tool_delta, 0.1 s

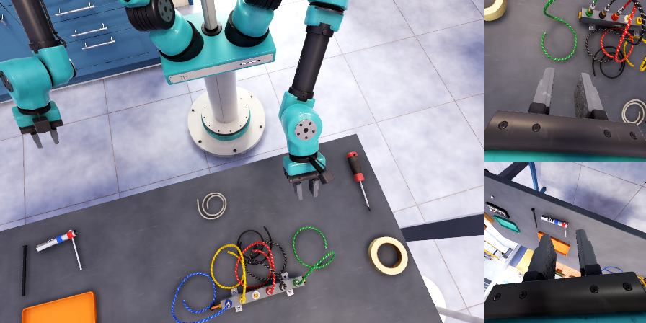R -567 711 311, -21 86 -47, 75 45 48, 30. L 155 728 163, 14 71 -69, -98 0 -21, 30. Camera 1769, -2 95 32, 100 2 0

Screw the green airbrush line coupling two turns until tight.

done
